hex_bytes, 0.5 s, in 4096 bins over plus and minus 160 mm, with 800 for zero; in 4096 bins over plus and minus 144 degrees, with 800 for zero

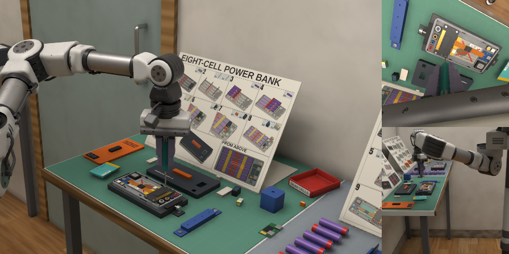R -44 515 1040, 1 100 0, -99 1 10, 14. Base. Camera 1466, 1 38 92, 100 -3 0

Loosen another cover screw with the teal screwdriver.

80A7F67BF7FE8036D9FFF800800800
